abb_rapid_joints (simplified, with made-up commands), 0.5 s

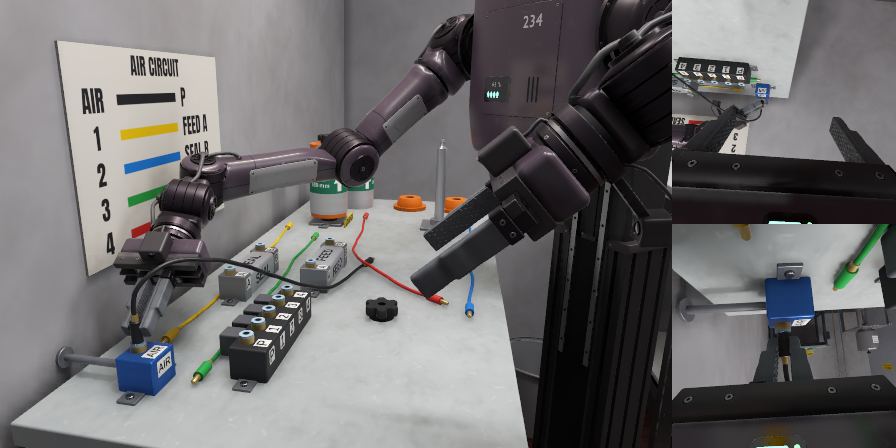R joints 45 6 -21 48 -55 -18 13, 697 20 76, 42 74 -53, -87 49 1, 12. L joints 3 128 -34 131 5 10 -83, 460 297 217, 61 -44 -66, 59 80 0, 110. Torso joints 742. Base. Camera 700 655 356, -37 -89 -26, -92 38 -1
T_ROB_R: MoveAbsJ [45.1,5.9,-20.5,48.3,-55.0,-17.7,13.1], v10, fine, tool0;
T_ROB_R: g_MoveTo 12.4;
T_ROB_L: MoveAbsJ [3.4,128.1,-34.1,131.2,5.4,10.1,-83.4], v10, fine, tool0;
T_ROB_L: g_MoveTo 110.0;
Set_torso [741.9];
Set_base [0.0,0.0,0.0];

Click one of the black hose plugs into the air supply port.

T_ROB_R: MoveAbsJ [44.5,6.1,-20.6,49.8,-55.0,-18.6,13.8], v20, fine, tool0;
T_ROB_R: g_MoveTo 0.0;
T_ROB_L: MoveAbsJ [4.1,128.6,-34.9,131.8,5.8,10.0,-83.6], v10, fine, tool0;
